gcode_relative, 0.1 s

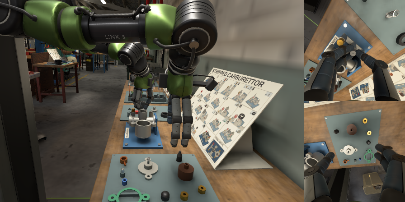R 481 -248 147, 0 0 -100, 0 -100 0, 99, tips 0 -59 145, 12 57 147, -12 57 147. L 411 74 87, -1 0 -100, 79 61 -1, 3, tips 0 11 145, 12 -9 146, -12 -9 147. Base. Camera 388 -641 331, 8 96 -28, 100 -7 6

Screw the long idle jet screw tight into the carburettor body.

T1 G91 G1 X-0.1 Y0.3 Z0.1 A0.0 B0.0 C0.0 S99.2
T2 G91 G1 X0.2 Y-0.3 Z0.1 A0.0 B0.1 C-10.8 S0.0
T2 M100 (thumb) 0.0 -1.7 -1.1
